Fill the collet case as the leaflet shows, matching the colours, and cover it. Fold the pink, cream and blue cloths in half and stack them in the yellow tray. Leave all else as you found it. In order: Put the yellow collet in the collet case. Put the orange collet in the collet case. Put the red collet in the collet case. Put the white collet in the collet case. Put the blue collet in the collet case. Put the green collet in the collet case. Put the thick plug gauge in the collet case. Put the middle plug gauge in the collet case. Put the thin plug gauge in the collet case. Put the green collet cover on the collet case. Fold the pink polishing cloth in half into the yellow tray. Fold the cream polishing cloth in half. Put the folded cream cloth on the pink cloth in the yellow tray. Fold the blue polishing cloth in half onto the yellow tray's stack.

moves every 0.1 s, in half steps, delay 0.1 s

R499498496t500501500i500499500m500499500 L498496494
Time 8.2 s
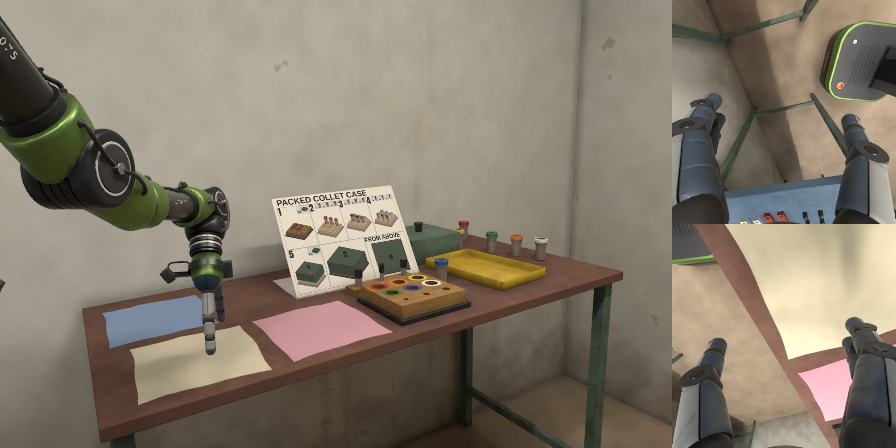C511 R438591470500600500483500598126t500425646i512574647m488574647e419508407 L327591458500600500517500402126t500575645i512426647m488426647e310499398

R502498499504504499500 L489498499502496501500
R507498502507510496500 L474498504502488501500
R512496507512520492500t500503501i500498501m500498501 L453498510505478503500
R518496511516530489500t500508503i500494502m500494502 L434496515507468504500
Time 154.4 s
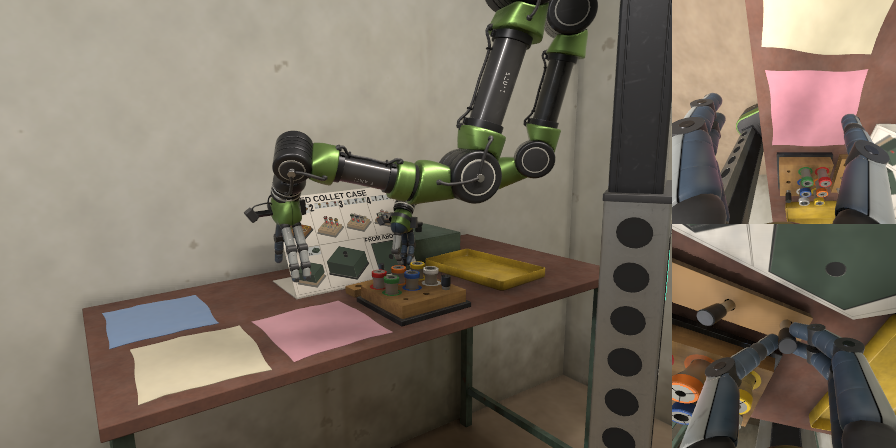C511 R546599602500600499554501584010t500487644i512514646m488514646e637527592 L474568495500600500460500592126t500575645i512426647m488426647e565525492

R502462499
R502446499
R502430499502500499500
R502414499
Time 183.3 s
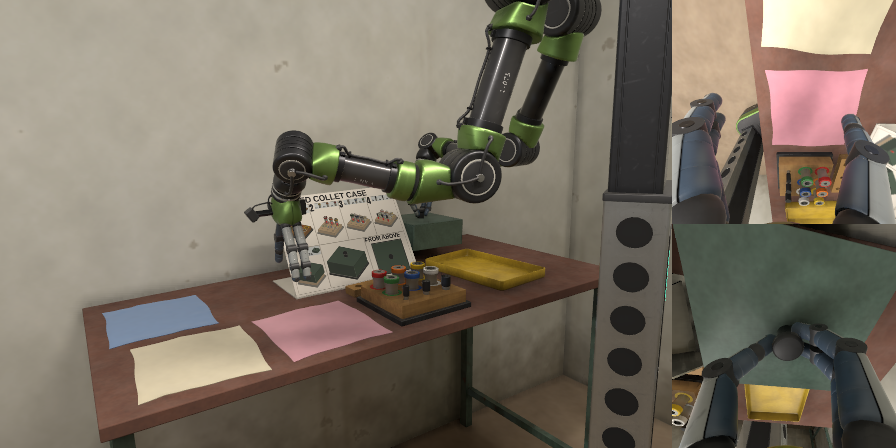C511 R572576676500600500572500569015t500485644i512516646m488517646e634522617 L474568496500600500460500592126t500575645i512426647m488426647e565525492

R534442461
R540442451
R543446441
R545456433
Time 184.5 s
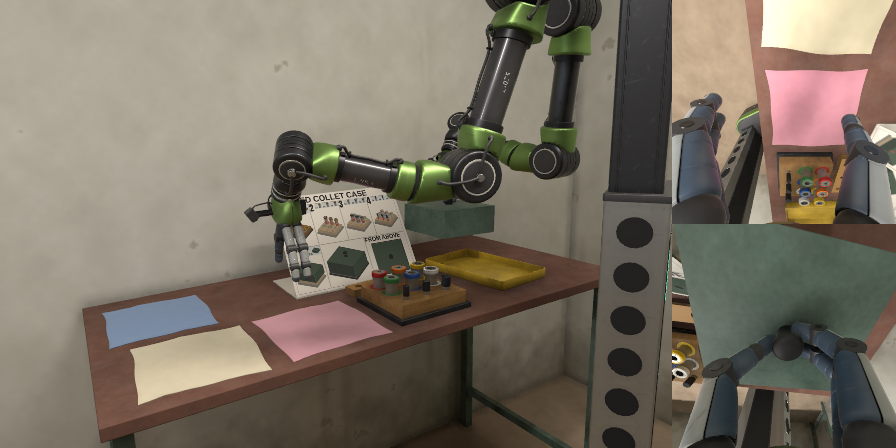C511 R591561646500600500572500569014t500485643i512516646m488517646e651529592 L474568495500600500460500592126t500575645i512426647m488426647e565525492

R543496419
R536496418
R526496417
R505498417
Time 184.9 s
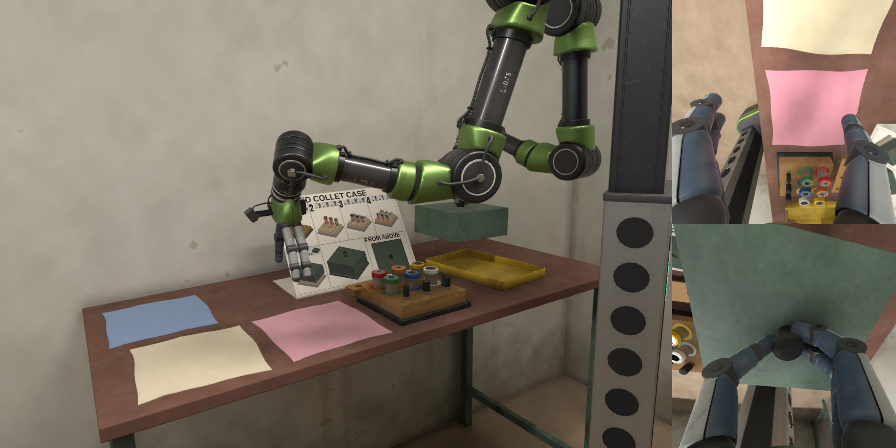C511 R597561633500600500572500569014t500485643i512516646m488517646e660529580 L474568495500600500460500592126t500575645i512426647m488426647e565525492

R485498419
R467498422
R455498426
R449496427
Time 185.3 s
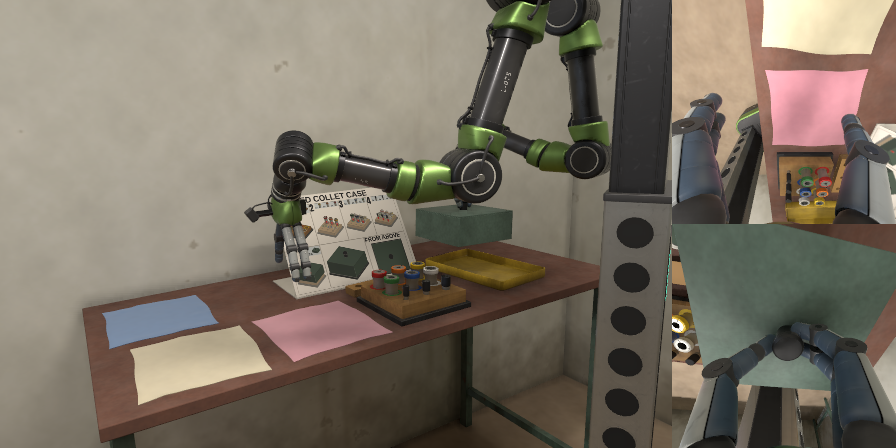C511 R594561620500600501572499569014t500485643i512516646m488517646e667527575 L474568495500600500460500592126t500575645i512426647m488426647e565525492

R447496428
R449496427t500511496
R449496427
R448496430
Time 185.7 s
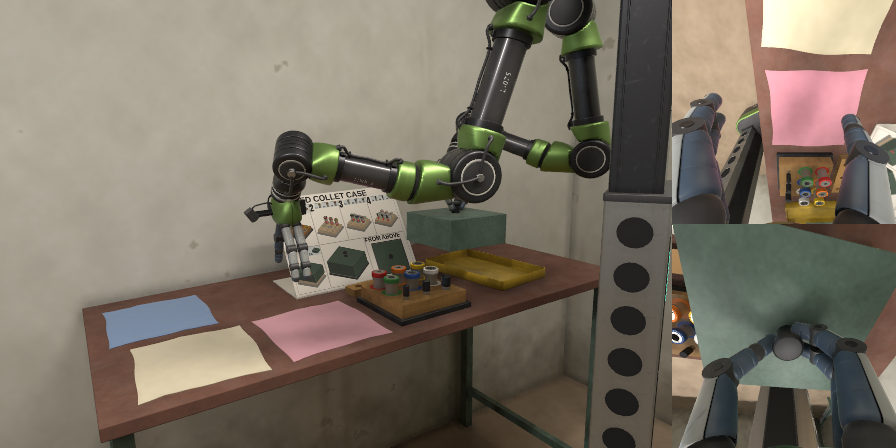C511 R585561608501600501572499569014t500485644i512516646m488517646e670527577 L474568495500600500460500592126t500575645i512426647m488426647e565525492

R447496428
R447496428
R447496428
R448496430
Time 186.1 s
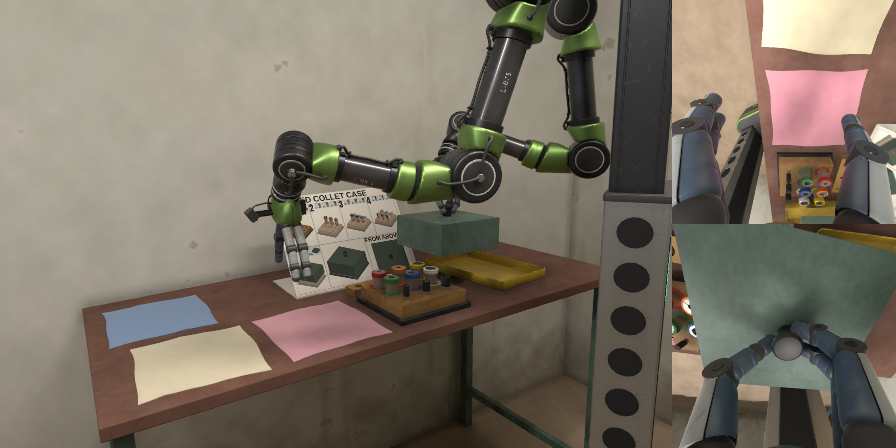C511 R576561596500600501572499569014t500485644i512516646m488517646e669528582 L474568495500600500460500592126t500575645i512426647m488426647e565525492

R448496430
R447496428
R449496427
R447496428
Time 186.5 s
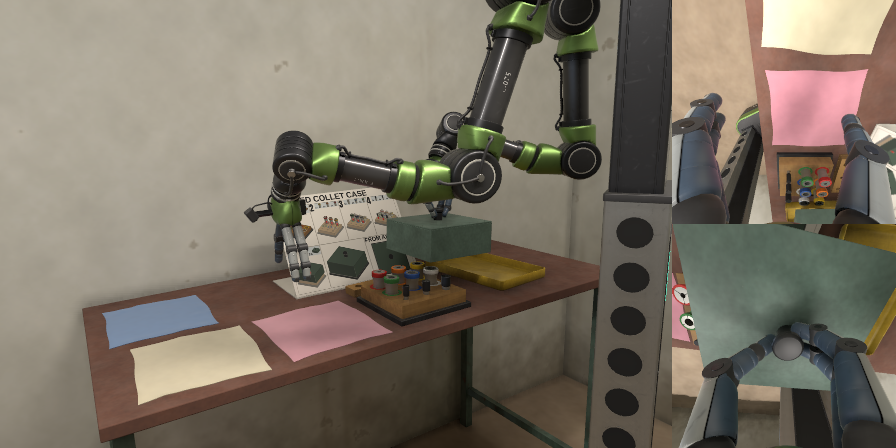C511 R567561585500600501572499569014t500485644i512516646m488517646e663529586 L474568495500600500460500592126t500575645i512426647m488426647e565525492

R448496430
R448496430
R448496430
R449496427
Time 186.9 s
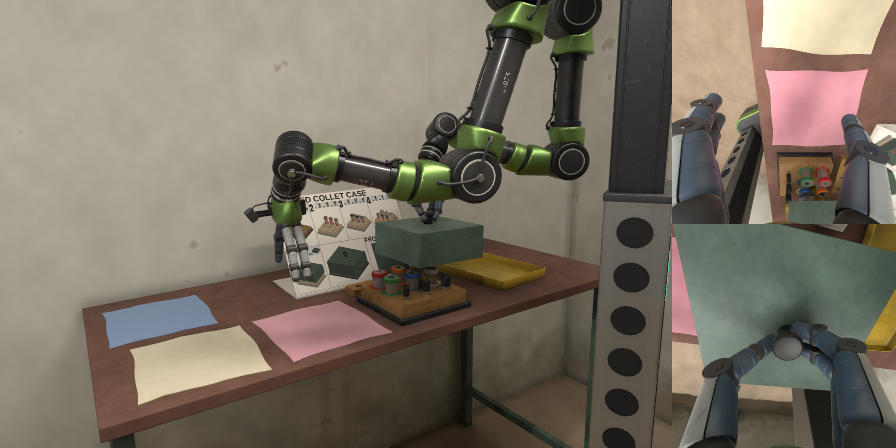C511 R559561574500600501572499569014t500485644i512516646m488517646e655529587 L474568495500600500460500592126t500575645i512426647m488426647e565525492

R450496429
R453496433
R457496440
R464496450
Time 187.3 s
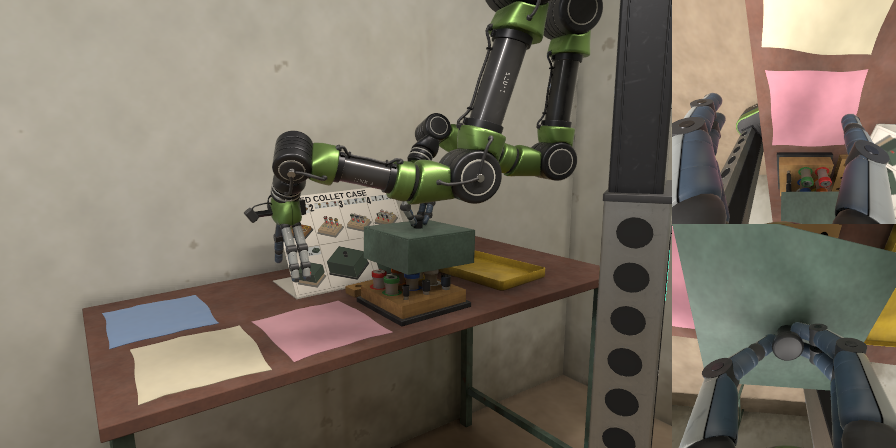C511 R550561562500600500572499569014t500485644i512516646m488517646e646529586 L474568495500600500460500592126t500575645i512426647m488426647e565525492

R474494462
R485494477
hold
hold
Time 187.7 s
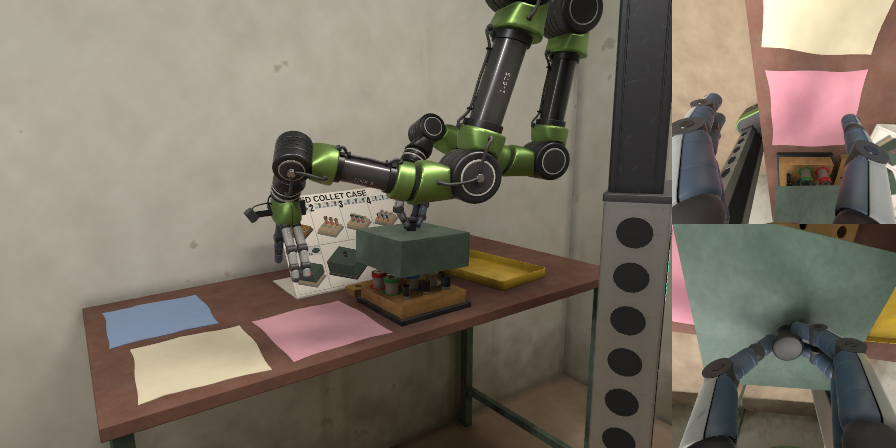C511 R545561556500600500572500569014t500485644i512516646m488517646e640528584 L473568495500600500460500592126t500575645i512426647m488426647e565525492

hold
hold
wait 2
R504498501
hold
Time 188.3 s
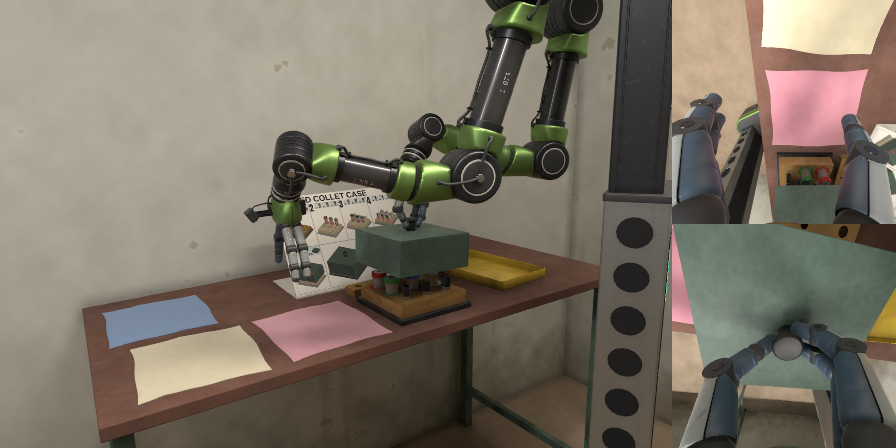C511 R545561556500600500572500569014t500485644i512516646m488517646e640528584 L474568495500600500460500592126t500575645i512426647m488426647e565525492

hold
hold
R502500501501500498500
R502504499503500495500
R500512500505500494500
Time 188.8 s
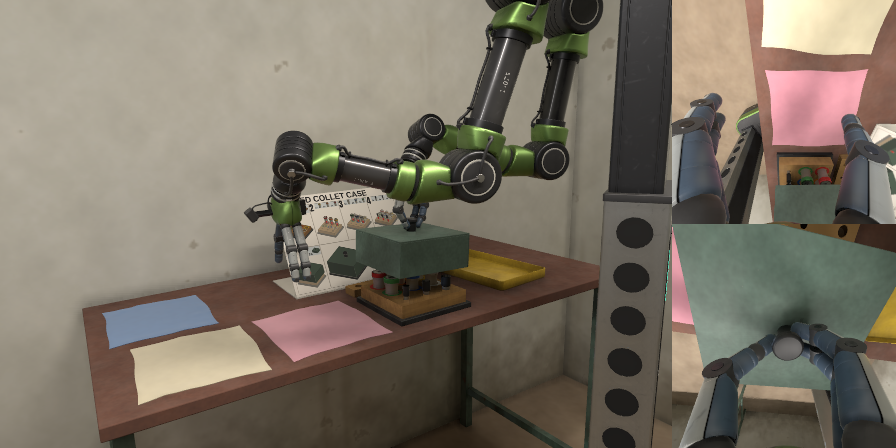C511 R545561556501600500572499569014t500485644i512516646m488517646e640528584 L474568495500600500460500592126t500575645i512426647m488426647e565525492

R501520498505500494500
R501528498505500494500
R501534498
R502536499
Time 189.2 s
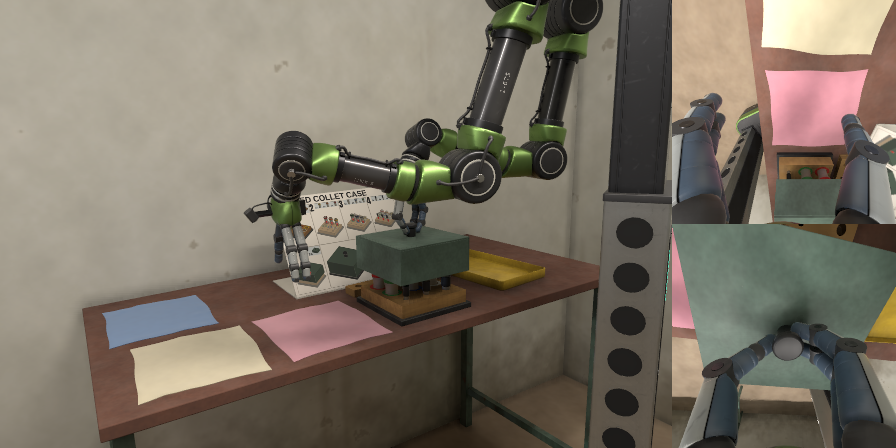C511 R545565556504600503572495569014t500485644i512516646m488517646e639528584 L473568495500600500460500592126t500575645i512426647m488426647e565525492

R504536501
R504532501
R504528501
R502522501
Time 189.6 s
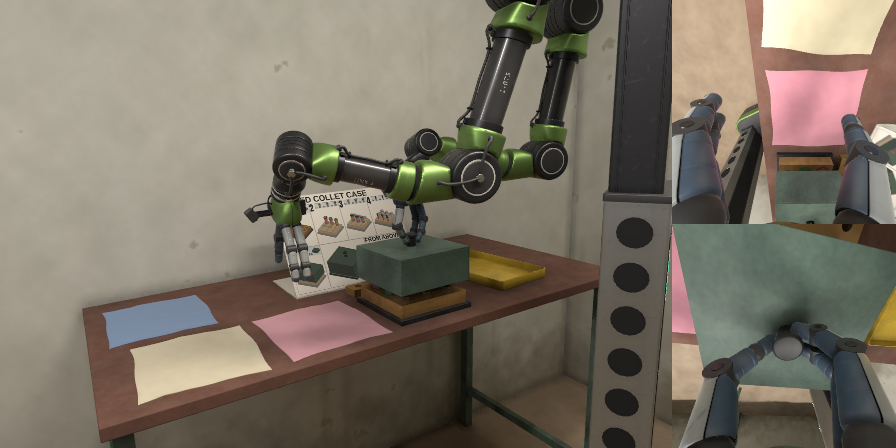C511 R545571556505600503572494569014t500485644i512516646m488517646e639528584 L474568495500600500460500592126t500575645i512426647m488426647e565525492

R502514499
hold
hold
R504498501
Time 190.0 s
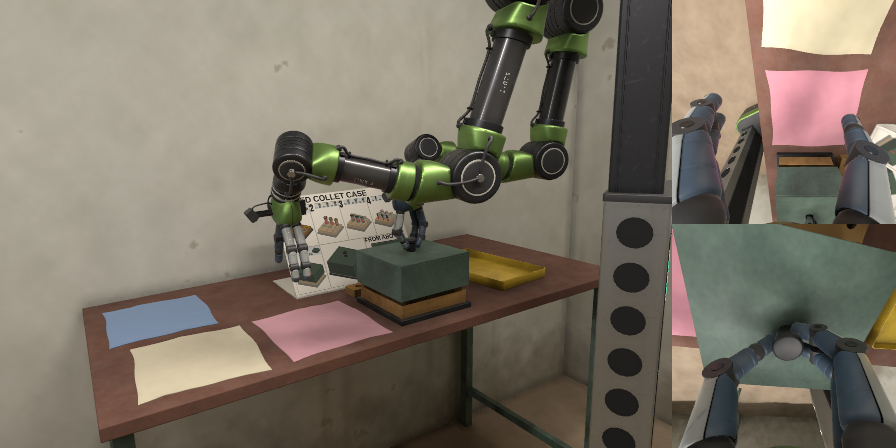C511 R545574556505600503572494569014t500485644i512516646m488517646e639528584 L474568495500600500460500592126t500575645i512426647m488426647e565525492

hold
hold
hold
R502498499
R502504499
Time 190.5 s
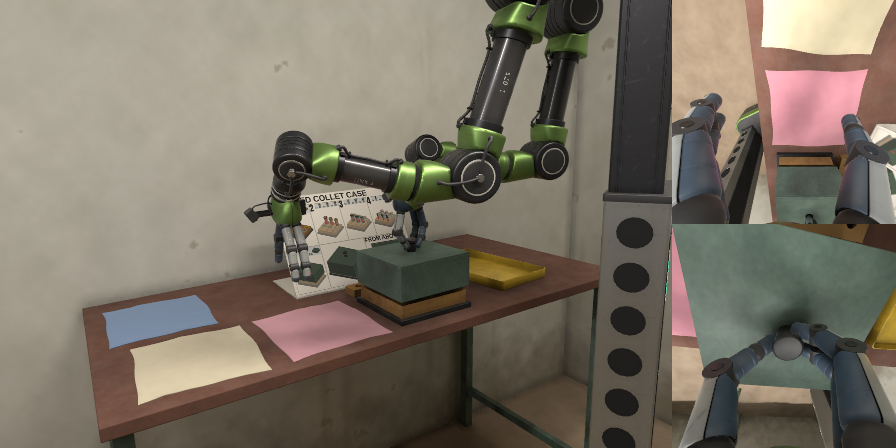C511 R545574556504600503572494569014t500485644i512516646m488517646e640528584 L474568495500600500460500592126t500575645i512426647m488426647e565525492

R502508499
R504510501
R504510501
R504512501
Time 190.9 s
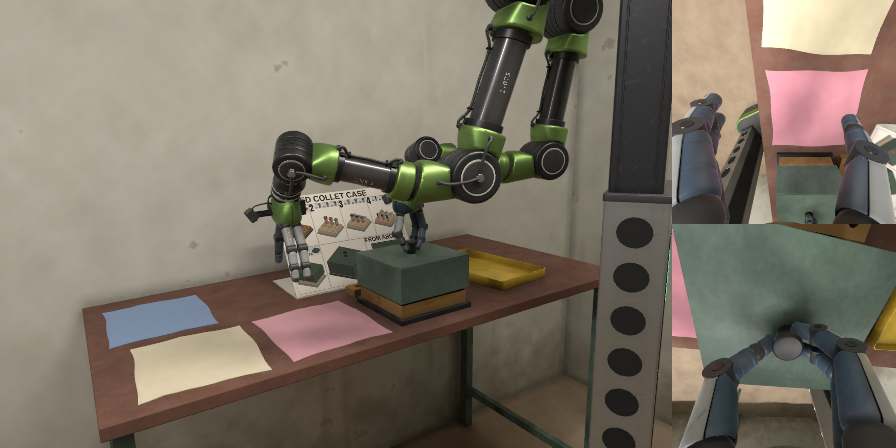C511 R545576556504600503572494569014t500485644i512516646m488517646e640528584 L474568495500600500460500592126t500575645i512426647m488426647e565525492

R502512501
R502512499
R502512499
R502512499
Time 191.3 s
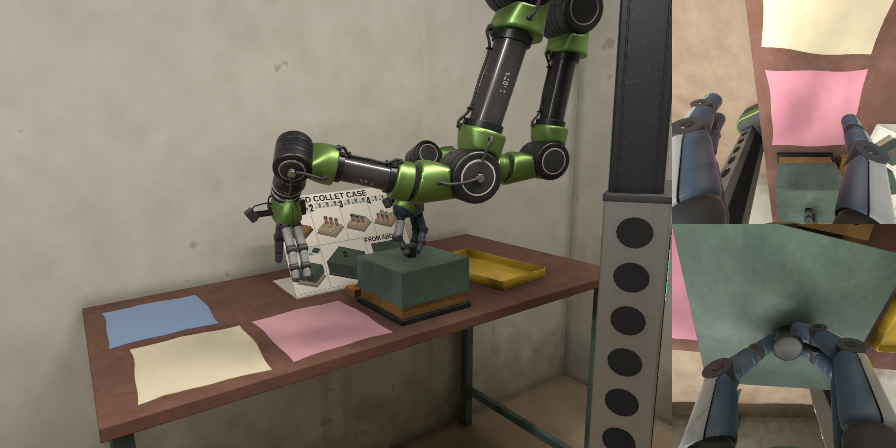C511 R545578556505600503572494569014t500485644i512516646m488517646e640528584 L474568495500600500460500592126t500575645i512426647m488426647e565525492

R502512501
R504512501
R504510501
R504510501
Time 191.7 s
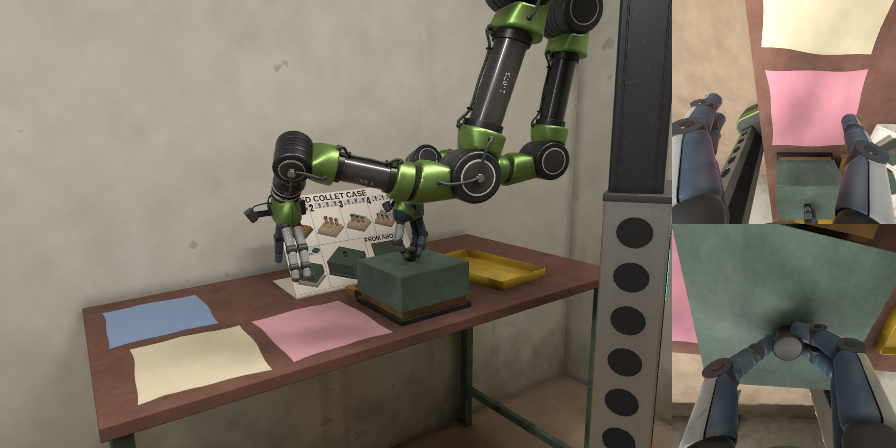C511 R545581556505600503572494569014t500485644i512516646m488517646e640528584 L474568495500600500460500592126t500575645i512426647m488426647e565525492

R502510499
R502512499
R502510499
R502508501
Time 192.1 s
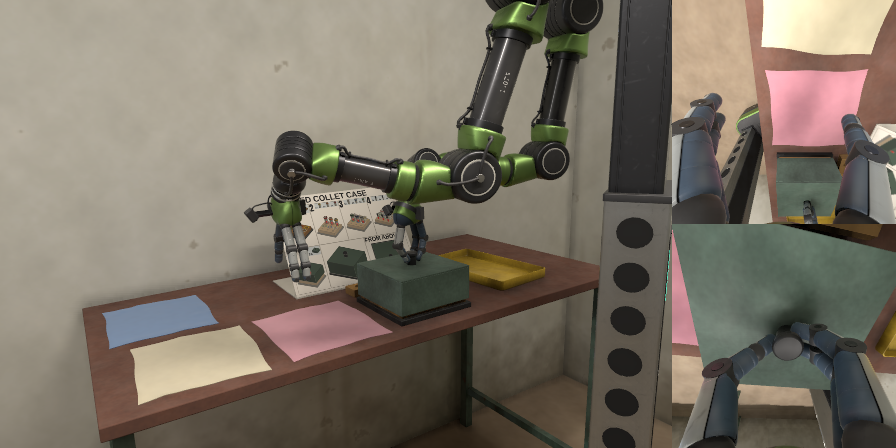C511 R545583556505600503572494569014t500485644i512516646m488517646e640528584 L474568495500600500460500592126t500575645i512426647m488426647e565525492

R502506501
R502506501
R504506501
R504506501
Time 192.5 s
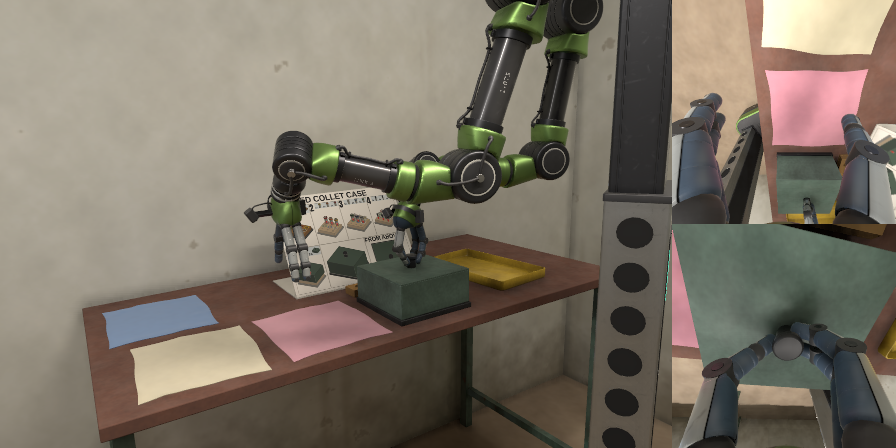C511 R545585556505600503572494569014t500485644i512516646m488517646e640528584 L474568495500600500460500592126t500575645i512426647m488426647e565525492

Rm500487495
hold
R502496501
hold
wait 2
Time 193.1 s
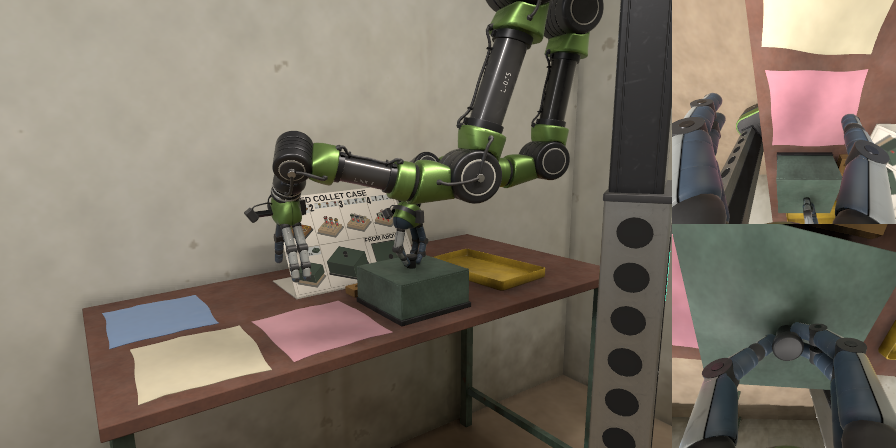C511 R545585556504600503572494569014t500485644i512516646m488517646e640528584 L474568495500600500460500592126t500575645i512426647m488426647e565525492

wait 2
R502500501t500506498i500494498m500492497
Rt500501500i500499500m500499500
Rt500499500i500501500m500501500
Rt500498500i500503500m500503500
Rt500497500i500504500m500504500
R504500499t500493500i500507500m500506500
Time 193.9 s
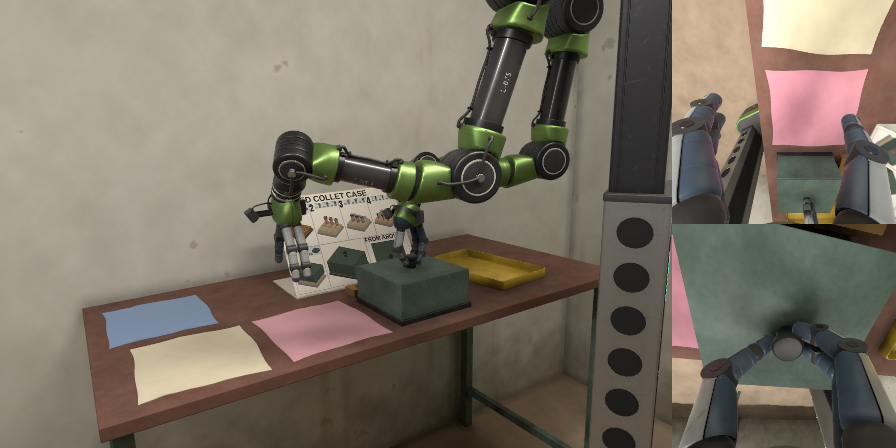C511 R545585556504600503572494569019t500483644i512518646m488519646e640528584 L474568495500600500460500592126t500575645i512426647m488426647e565525492

Rt500487501i500512500m500511500
R504498499t500488501
hold
hold
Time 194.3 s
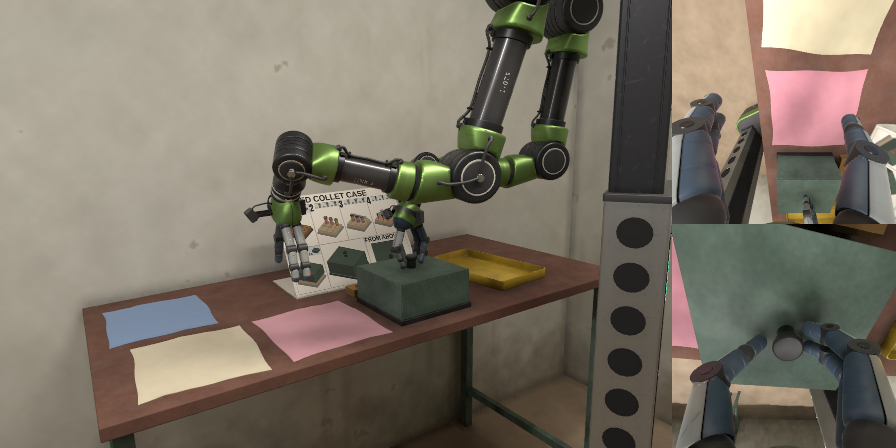C511 R545585556504600503572494569041t500471645i512529646m488529646e640528584 L474568495500600500460500592126t500575645i512426647m488426647e565525492

Rt500498500
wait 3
R502492501 L508496521500506500500t500498501i500502501m500502501
R504482501 L513494544500510500500t500491503i500507502m500507502
R504470501499500502500 L520490575500518500500t500495500i500505500m500505500
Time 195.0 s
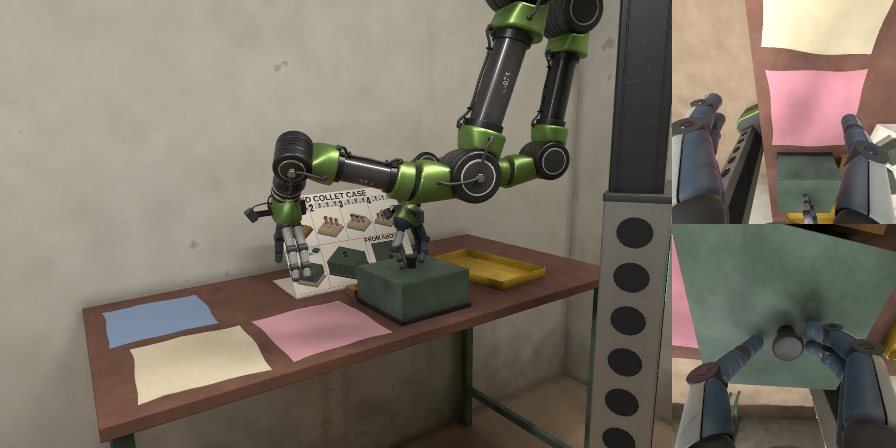C511 R545585556504600503572494569045t500468645i512531646m488531646e640528584 L474568496500600500461500592126t500575646i512426647m488426647e565525492

R504462501 L527488598500524500500t500493499i500507499m500507499
R502458501497500505500 L531486612500528500500t500499500i500501500m500501500
R503456503 L533486618500530500500t500489502i500508502m500508502
R508456506497498503500 L531486620502530499500t500497499i500504499m500504499
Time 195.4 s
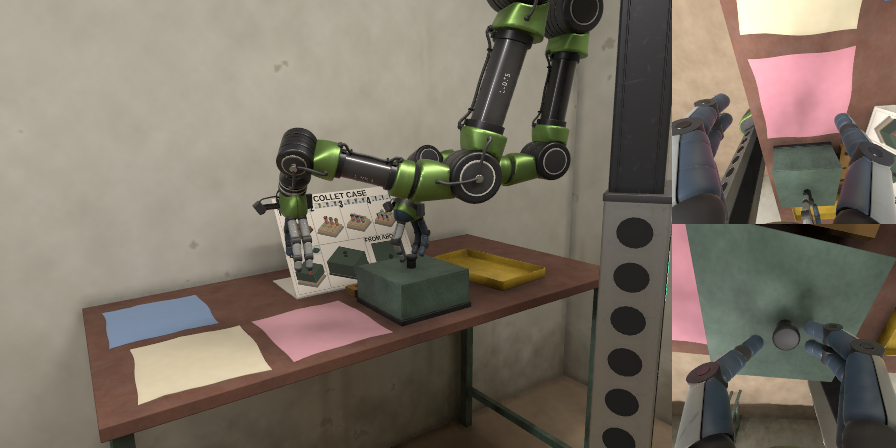C511 R545580556503600503572496569045t500468645i512531646m488531646e641528584 L477566510500600499472501596116t500567646i512434647m488434647e567526495

R511456509497498503500 L531486620502530499500t500495498i500507499m500507499
R515462516497496503500 L531488620502530499500t500495498i500507498m500507498
R521468523499494502500t500499500i500501500m500501500 L533488620502530499500t500495500i500503500m500503500
R525474528499494502500 L539490618502530499500t500498500i500501500m500501500
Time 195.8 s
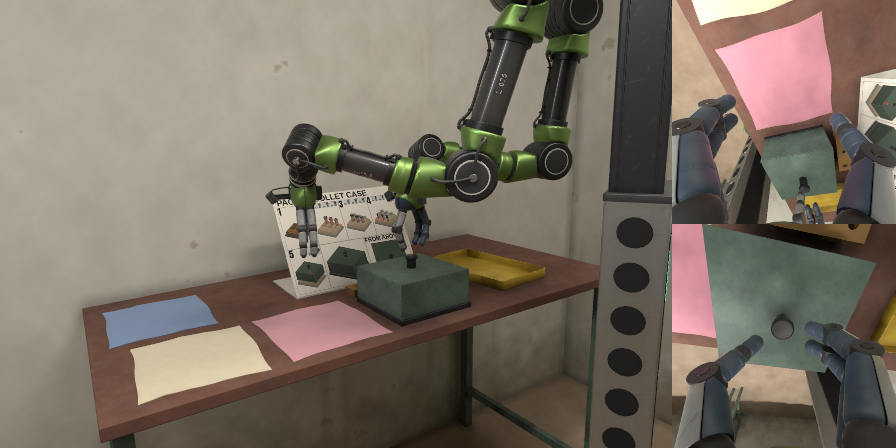C511 R546573557501600501571499570045t500468645i512531646m488531646e643528585 L481564529500600499488501599102t500560646i512441647m488441647e568526500

R527478529499494502500 L547492616502530499500t500496500i500505500m500505500
R528482531500494500500 L554494613501528502500i500504500m500504500
R530488533500492500500 L559496610501528502500t500493500i500507500m500507500
R531490535500492500500 L565500606500528500500t500496500
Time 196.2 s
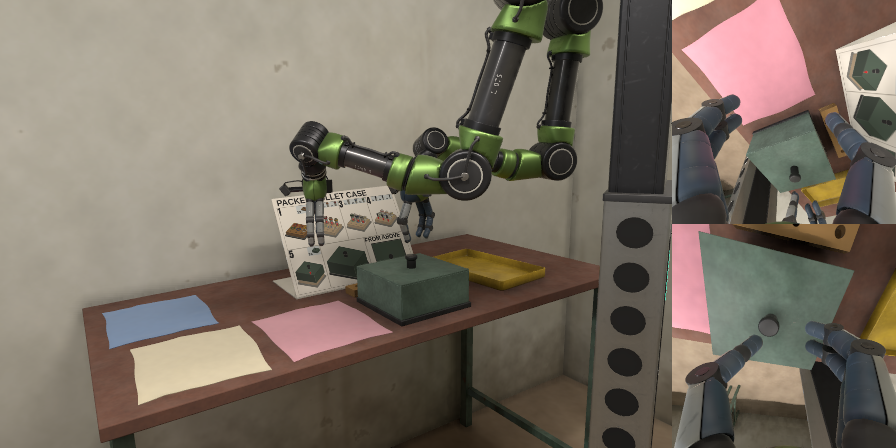C511 R550570562500600500569500572047t500467645i512531646m488531646e647529586 L488563548500600500505500600093t500555646i512446647m488446647e568525504

R531492535500492500500 L568502603502528499500t500496500i500504500m500504500
R531492535500492500500 L570502602502526499500t500496500i500504500m500504500
R530492533500492500500i500501500m500501500 L570502604502526499500t500496500i500504500m500504500
R530494533500492500500 L568502605502526499500t500496500i500505500m500505500
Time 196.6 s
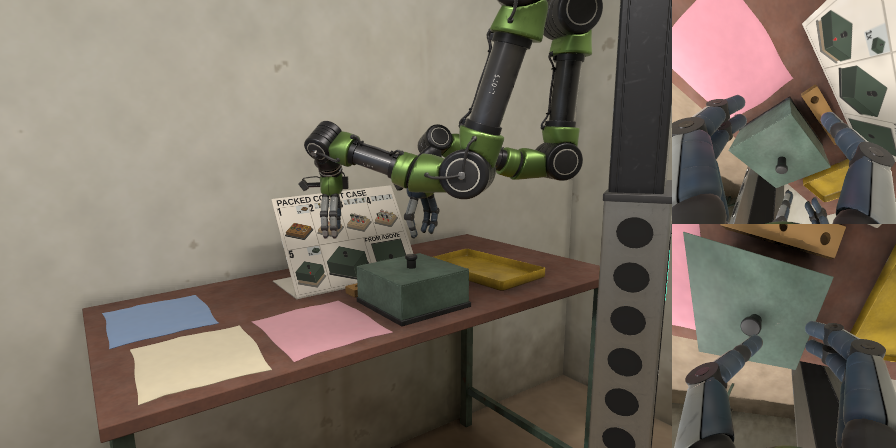C511 R554568567500600500566500575047t500467645i512531646m488531646e651529587 L498564565500600499520501598083t500550646i512451647m488451647e570526508

R530494533500492500500 L568502605502528499500t500496500i500505500m500505500
R530492533500492500500 L568502603502528499500t500496500i500505500m500505500
R531492535502492499500t500499500 L570502602500528500500t500492500i500505500m500505500
R530492533502492499500 L570502602500526500500t500495500i500505500m500505500
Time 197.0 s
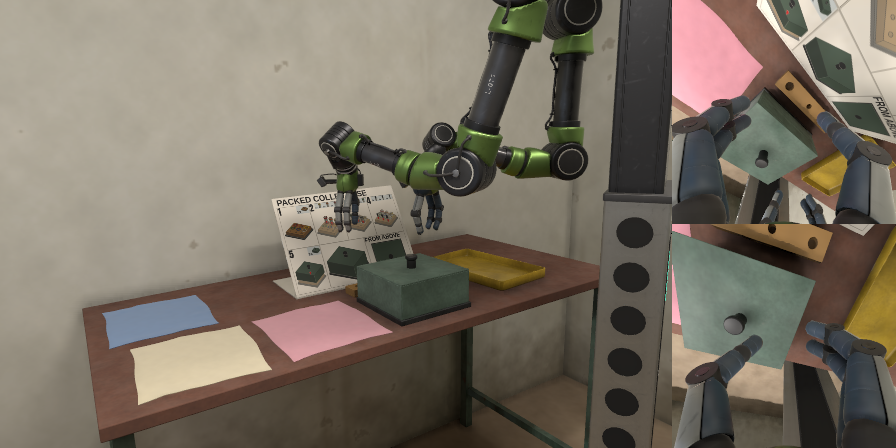C511 R559567573500600500562500578048t500467645i512532646m488532646e655529587 L509564582500600500535500594073t500546646i512456647m488456647e570525513

R530492533500492500500 L568502603502526499500t500495500i500505500m500505500
R528494531500494500500 L564502596502524499500t500495500i500505500m500505500
R527494528500494500500 L559502587502524499500t500495500i500505500m500505500
R521494523 L550502571502520499500t500495500i500505500m500505500
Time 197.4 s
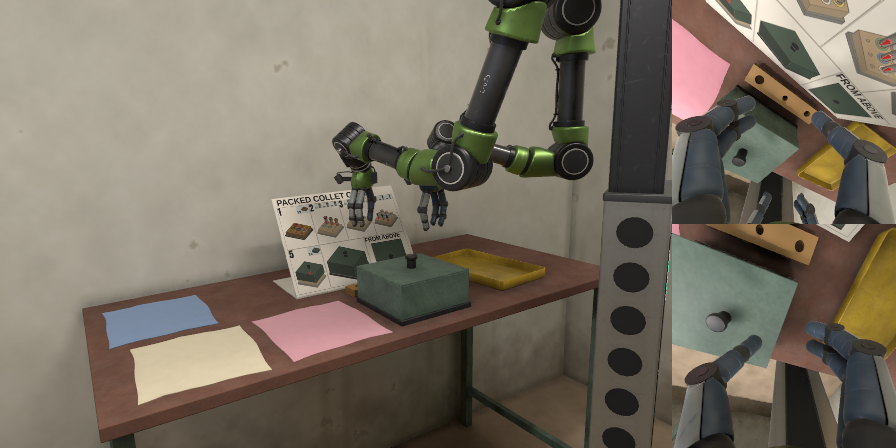C511 R564566578500600500559500581048t500467645i512532646m488532646e659529587 L519565598500600500548500588061t500539646i512462647m488462647e569523521

R517496516501496498500 L537500556502516499500t500494499i500505499m500505499
R511498509 L524500532t500486497i500511498m500511498
R505498503500498500500 Lt500499500i500501500m500501500
Lt500503501
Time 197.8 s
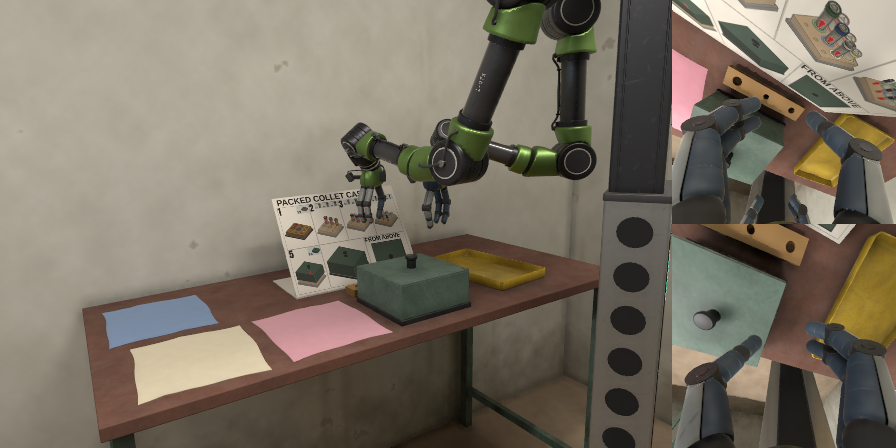C511 R566566582500600500557500582048t500467645i512532646m488532646e660529586 L526565609500600500556500583045t500531645i512468646m488468646e569521526

hold
hold
hold
hold
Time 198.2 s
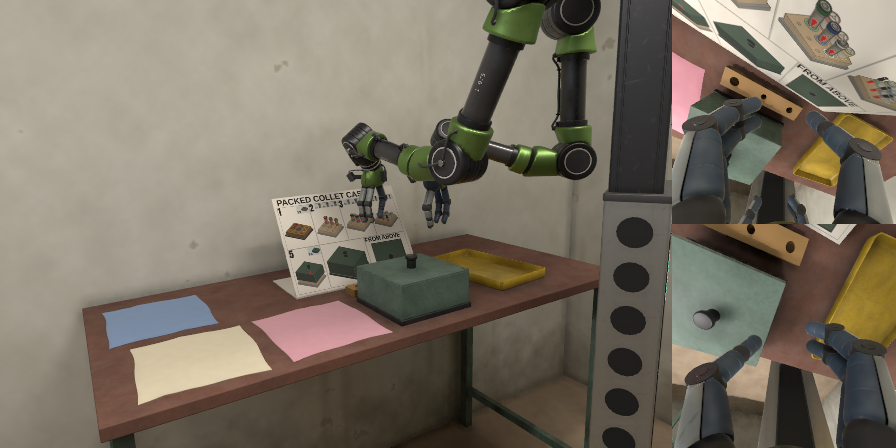C511 R567565582500600500557500582048t500467645i512532646m488532646e660529586 L527565609500600500557500582049t500534646i512467647m488467647e569521526

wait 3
B500502499
R501500498 L502498499 B500506497
B499513494
B499520491
